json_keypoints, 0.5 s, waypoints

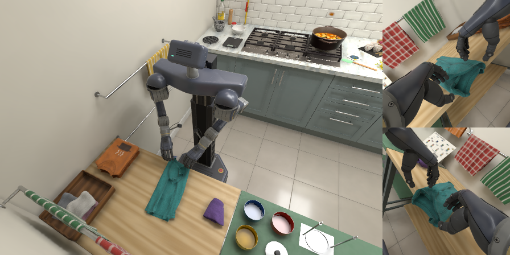R 271 -65 835, 26 23 -94, 80 50 34, 41, tips 15 19 125, 21 75 125, 4 75 126, -13 75 121, -28 78 109. L 268 59 835, 30 -18 -94, -88 34 -34, 41, tips 15 -19 125, 21 -75 126, 4 -75 126, -12 -76 121, -27 -77 109. Base. Camera 813 411 1899, -58 -33 -75, -44 90 -6
{"right": {"points": [240.2, -92.6, 947.2, 246.8, -80.2, 824.2, 295.4, -49.6, 845.1], "thumb": [15.0, 18.8, 124.6], "index": [21.3, 74.8, 125.2], "middle": [3.9, 75.0, 125.5], "ring": [-12.9, 75.1, 121.2], "little": [-27.8, 77.6, 108.9]}, "left": {"points": [232.0, 80.3, 947.6, 240.8, 69.3, 824.6, 294.6, 48.7, 845.5], "thumb": [14.8, -18.8, 124.6], "index": [21.0, -75.1, 125.7], "middle": [3.7, -75.1, 125.6], "ring": [-12.3, -75.8, 121.3], "little": [-27.3, -77.3, 109.4]}, "base": [0.0, 0.0, 0.000]}

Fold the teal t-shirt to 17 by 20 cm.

{"right": {"points": [241.7, -96.0, 908.0, 248.2, -83.5, 785.0, 296.9, -53.0, 805.8], "thumb": [15.2, 18.9, 124.6], "index": [21.2, 74.8, 125.2], "middle": [4.0, 75.1, 125.5], "ring": [-12.8, 75.2, 121.2], "little": [-27.8, 77.7, 108.8]}, "left": {"points": [231.7, 84.4, 908.4, 240.3, 73.5, 785.3, 294.2, 52.7, 806.2], "thumb": [14.9, -18.5, 124.6], "middle": [3.8, -75.1, 125.6], "little": [-27.3, -77.3, 109.3]}, "base": [0.1, 0.0, 0.000]}
